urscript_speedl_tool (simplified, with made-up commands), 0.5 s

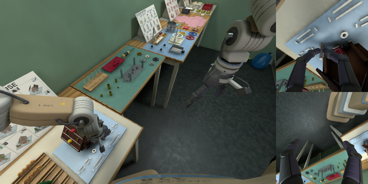R 246 362 277, 0 100 0, -93 0 -37, 123, tips 0 -70 146, 0 70 147. L -184 625 234, -6 98 19, -88 4 -47, 4, tips 0 9 146, 0 -11 146. Base. Camera 673, 0 76 65, 100 0 0

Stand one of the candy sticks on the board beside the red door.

right: speedl(in_tool([0.000, 0.000, 0.000, 0.00, 0.00, 0.00]), a=5)
right: rq_move(7)
right: set_thumb([0.000, 0.000, 0.000])
right: set_index([0.000, 0.000, 0.000])
left: speedl(in_tool([-0.001, 0.000, 0.000, 0.00, 0.00, 0.00]), a=5)
left: rq_move(212)
left: set_thumb([0.000, 0.031, 0.004])
left: set_index([0.000, -0.033, 0.007])
set_base([0.000, 0.000, 0.000])
